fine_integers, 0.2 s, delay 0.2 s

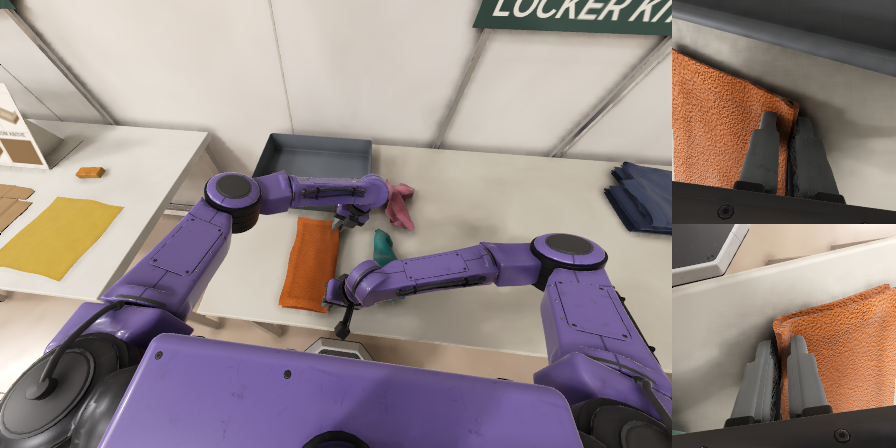R 273 46 845, -1 42 -91, -1 91 42, 13. L 521 50 844, -1 42 -91, 2 -91 -42, 14. Base. Head 7 57. Camera 119 8 1485, 54 7 -84, 12 -99 0
27336,4555,84464,157,-30626,-6756,1285,52093,4997,84355,-27038,-245,66,1426,0,0,0,1209,9988

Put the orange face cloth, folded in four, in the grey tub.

27417,4056,84536,157,-30622,-6779,1617,52077,4499,84528,-27042,-247,67,1521,1,-1,-2,1196,9986
